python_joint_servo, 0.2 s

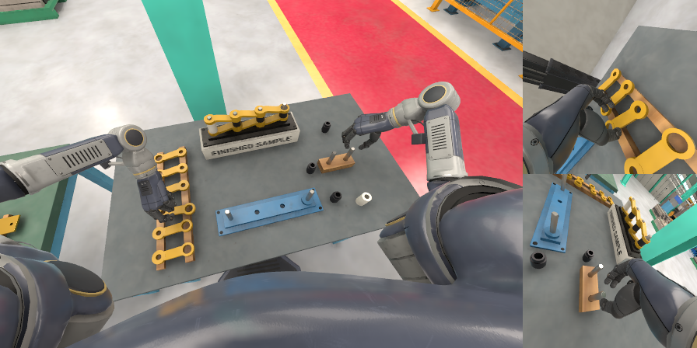R joints 75 51 -58 77 79 -96 -74, 438 -392 121, 0 0 -100, 43 91 0, 29, tips 15 25 124, 23 69 125, 6 69 125, -10 40 66, -21 39 60. L joints 52 82 -116 87 112 -91 -157, 335 248 69, -2 -24 -97, 100 -6 0, 42, tips 15 -19 125, 23 -75 126, 6 -76 125, -10 -40 66, -22 -39 60. Torso joints 668. Base. Head -9 62. Camera 97 -11 660, 46 -7 -88, -16 -99 0
right.servo_j([1.310, 0.884, -1.017, 1.339, 1.384, -1.681, -1.298])
right.gripper.move(0.029)
right.move_thumb(0.015, 0.025, 0.124)
right.move_index(0.023, 0.069, 0.125)
right.move_middle(0.006, 0.069, 0.125)
right.move_ring(-0.010, 0.040, 0.066)
right.move_little(-0.021, 0.039, 0.060)
left.servo_j([0.916, 1.425, -2.022, 1.512, 1.958, -1.582, -2.744])
left.gripper.move(0.042)
left.move_thumb(0.015, -0.019, 0.125)
left.move_index(0.023, -0.075, 0.126)
left.move_middle(0.006, -0.076, 0.125)
left.move_ring(-0.010, -0.040, 0.066)
left.move_little(-0.022, -0.039, 0.060)
torso.move(0.668)
base.move(0.000, 0.000, 0.000)
head.move(-0.158, 1.083)

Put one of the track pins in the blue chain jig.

right.move_thumb(0.015, 0.024, 0.124)
left.servo_j([0.909, 1.396, -2.035, 1.488, 1.936, -1.569, -2.755])
left.move_little(-0.021, -0.039, 0.060)
